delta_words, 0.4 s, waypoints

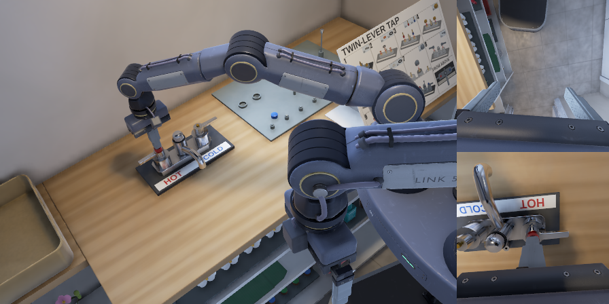R -329 857 905, -1 100 0, -81 0 -59, 0. L 49 592 338, 0 100 0, 35 0 -94, 110. Base. Camera 974, -10 71 70, 99 14 0

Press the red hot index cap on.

R right 11 up 19 away 7 tipnear 1 open 36 L left 3 away 2 tipaway 0 B500500500
